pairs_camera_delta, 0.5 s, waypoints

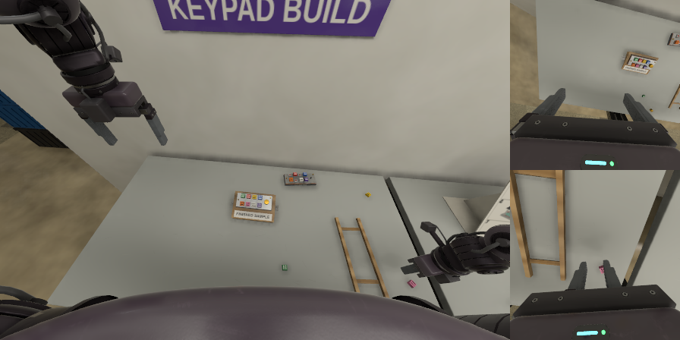R 507 321 550, 0 62 78, 99 -13 11, 30. L -275 -72 395, 0 63 78, 100 0 0, 110. Base. Head 0 51. Camera 695, 0 -62 -78

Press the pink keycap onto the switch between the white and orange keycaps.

R: position x=+26 y=+54 z=+11 rotation rx=-0.1 ry=-10.2 rz=-13.2 | L: position x=+0 y=+0 z=+0 | base forward=+0 left=+0 turn_left=+0.0
